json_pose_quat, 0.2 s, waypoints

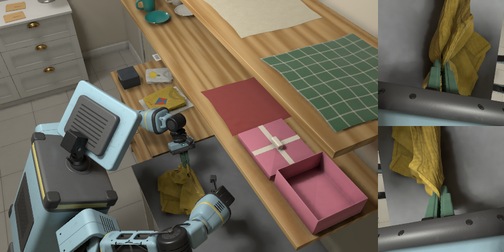R 564 -191 131, 0 51 -86, 100 -1 0, 3. L 564 37 132, -1 -51 -86, -100 2 0, 5. Base. Camera 157 -948 1449, 28 65 -71, 91 -42 -2
{"right": {"position": [0.564, -0.191, 0.131], "rotation": [0.185, -0.684, -0.681, -0.186], "gripper": 0.003}, "left": {"position": [0.564, 0.037, 0.132], "rotation": [0.188, 0.676, -0.688, 0.182], "gripper": 0.005}, "base": [0.000, 0.000, 0.000]}

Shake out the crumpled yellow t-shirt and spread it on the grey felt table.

{"right": {"position": [0.582, -0.193, 0.099], "rotation": [0.183, -0.684, -0.681, -0.187], "gripper": 0.000}, "left": {"position": [0.582, 0.035, 0.100], "rotation": [0.184, 0.676, -0.689, 0.183], "gripper": 0.007}}
